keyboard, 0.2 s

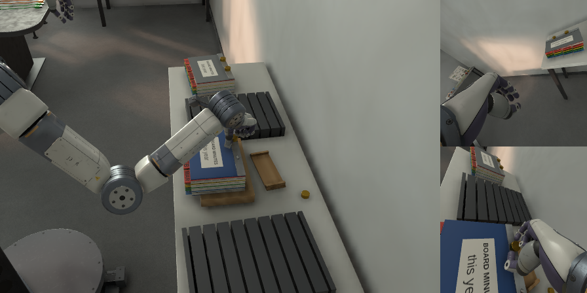R 43 723 863, -4 100 4, 45 -2 89, 16, tips 17 26 107, 17 69 108, 6 44 74, -10 40 66, -22 39 59. L -545 535 1318, 12 98 13, -67 17 -73, 10, tips 15 -35 124, 21 -59 126, 4 -60 125, -12 -60 121, -28 -62 109. Base. Camera 818, 0 65 76, 100 0 0

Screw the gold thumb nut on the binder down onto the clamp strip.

R> a1 r1 w1 q23 l2 x1 thumb 0 3 0 index 0 -2 0
